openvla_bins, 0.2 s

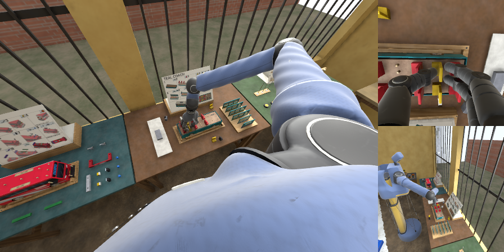R 0 7 957, -7 56 82, -93 26 -26, 13, tips 0 -19 177, 15 16 179, -15 17 178. Base. Head -27 57. Camera 917, 0 -55 -84

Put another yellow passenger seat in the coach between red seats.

128 128 128 128 128 128 27 128 128 128 128 128 128 128 128 128 128 128 128 128 128
